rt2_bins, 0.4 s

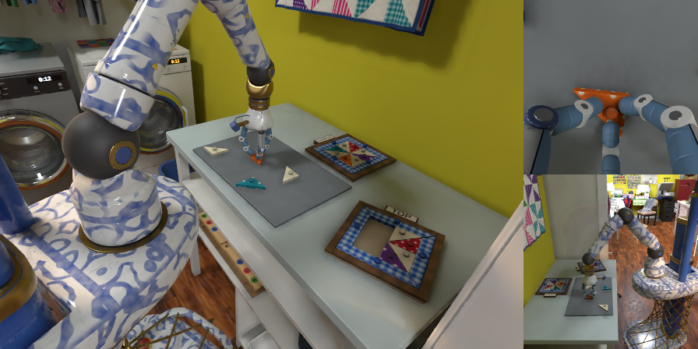R 519 0 33, 0 0 -100, 68 73 0, 20, tips 0 -18 146, 16 9 146, -16 9 146. Base. Camera -168 -445 520, 70 43 -57, 55 -83 4

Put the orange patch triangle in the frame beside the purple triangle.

0 128 128 128 128 128 128 237 128 132 128 125 126 128 131 127 128 128 128 128
